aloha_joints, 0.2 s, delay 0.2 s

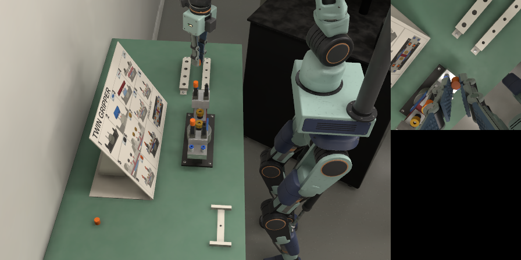R joints -20 11 -29 118 7 51 20, 422 -47 213, 2 0 -100, -55 -84 -1, 15. Torso joints 418. Base. Camera 360 1154 1144, 4 -69 -73, -100 -7 1
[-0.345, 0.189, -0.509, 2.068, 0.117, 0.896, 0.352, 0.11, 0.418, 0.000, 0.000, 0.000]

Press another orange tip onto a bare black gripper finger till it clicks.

[-0.477, 0.088, -0.432, 2.154, 0.055, 0.896, 0.542, 0.06, 0.418, 0.000, 0.000, 0.000]
